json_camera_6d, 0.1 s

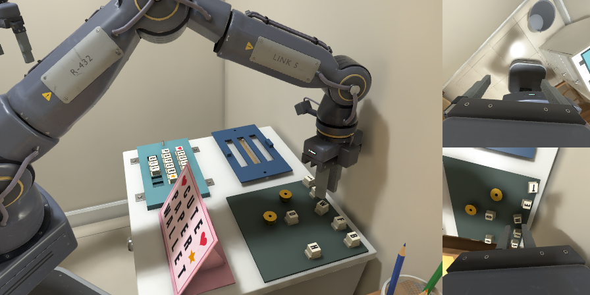R 210 82 631, 4 86 51, 83 -32 46, 23. L -530 -238 803, 0 82 58, 89 26 -37, 110. Base. Camera 1226, -1 -82 -58
{"right": {"position": [0.210, 0.082, 0.631], "rotation": [-0.560, -0.398, 0.727, 0.827, -0.315, 0.465], "gripper": 0.023}, "left": {"position": [-0.530, -0.238, 0.803], "rotation": [0.456, -0.515, 0.725, 0.890, 0.262, -0.374], "gripper": 0.110}, "base": [0.000, 0.000, 0.000]}

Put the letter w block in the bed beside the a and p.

{"right": {"position": [0.213, 0.095, 0.645], "rotation": [-0.569, -0.346, 0.746, 0.818, -0.334, 0.469], "gripper": 0.023}, "left": {"position": [-0.530, -0.238, 0.803], "rotation": [0.456, -0.516, 0.725, 0.890, 0.261, -0.374], "gripper": 0.110}, "base": [0.000, 0.000, 0.000]}
